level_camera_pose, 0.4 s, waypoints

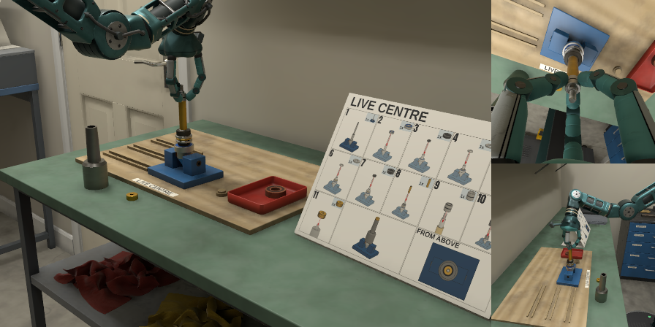R -152 336 1495, 0 100 1, 59 1 -81, 15, tips 0 -16 152, 13 8 152, -14 8 152. Camera 552, 0 32 95, 100 1 0
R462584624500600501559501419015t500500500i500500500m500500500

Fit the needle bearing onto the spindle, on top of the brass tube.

R462585624500600500559501419026t500493500i507504500m494503500
